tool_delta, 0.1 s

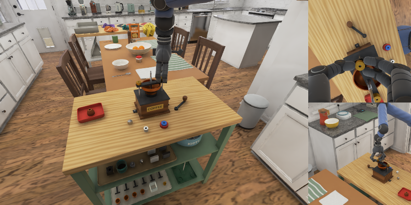R 42 352 640, 0 100 -1, -16 -1 -99, 19, tips 0 -22 158, 15 19 159, -15 19 159. Base. Head -3 38. Camera 525, 0 62 79, 100 0 0

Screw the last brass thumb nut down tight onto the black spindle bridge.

R499500500500500449499t500501500i500500500m500500500 B500500500 E501500
